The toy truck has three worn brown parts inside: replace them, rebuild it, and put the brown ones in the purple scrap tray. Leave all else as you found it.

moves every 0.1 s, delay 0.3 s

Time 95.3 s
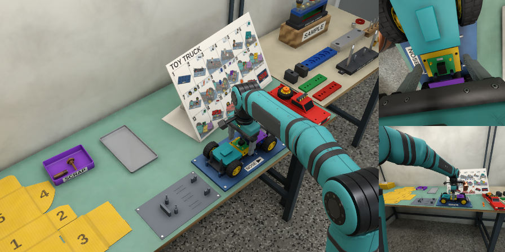C544 R546764495500600500436500576088

R532498527500499500460
R526510522500500500460
R515516512500500500480
R505514503
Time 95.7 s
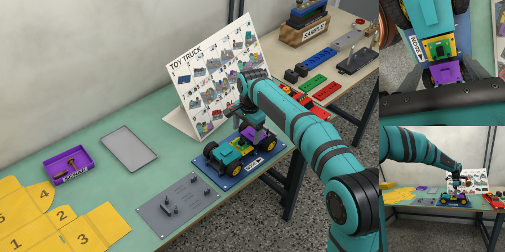C544 R552754499500600500436500576085

hold
hold
hold
hold
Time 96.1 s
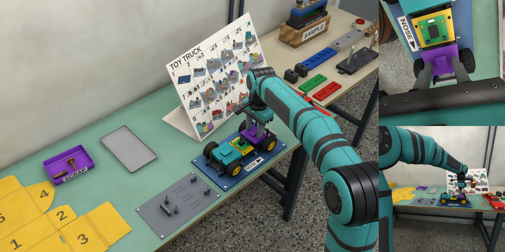C544 R559759505499600500435500576043

hold
R500499499500500500470
hold
hold
hold
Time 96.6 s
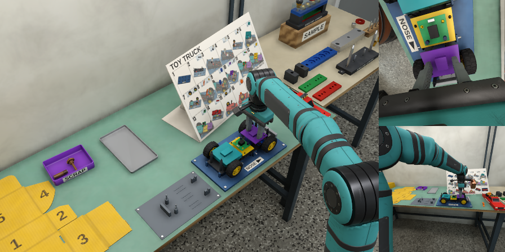C544 R559759505500600500435500576042

R500495499
R500488499
R501478501
R502471505
R507472518
